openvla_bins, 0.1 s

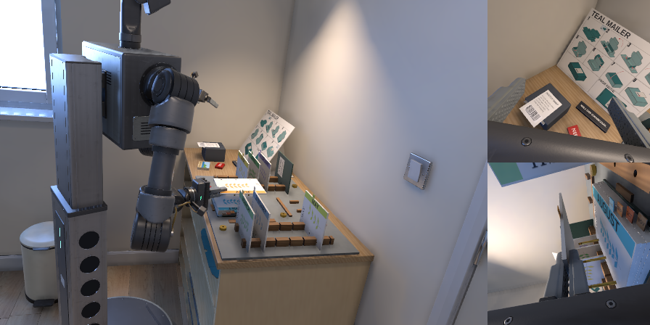R -77 106 1338, 82 -10 57, -12 94 33, 4. L -182 -293 1773, 48 29 83, 79 27 -55, 110. Base. Camera 652, 12 -94 -33

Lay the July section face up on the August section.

128 129 129 128 128 129 0 128 128 128 128 128 128 255 128 128 128
